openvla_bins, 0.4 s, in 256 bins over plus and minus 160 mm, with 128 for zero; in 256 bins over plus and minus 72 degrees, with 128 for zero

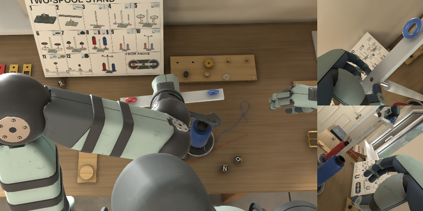R 310 6 916, -41 24 88, -89 -30 -33, 36, tips 13 15 104, 20 64 105, 5 64 105, -8 34 55. L 28 -14 817, 4 32 95, 11 94 -32, 11, tips 14 -22 91, 15 -54 92, 5 -38 53, -8 -36 47. Base. Camera 1935, -1 -35 -94

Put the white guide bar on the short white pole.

128 128 128 128 128 128 114 128 128 128 128 128 128 128 128 128 128 128 128 128 129 131 126 127 127 0 128 128 128 128 128 128 128 128 128 128 128 128 128 128 128
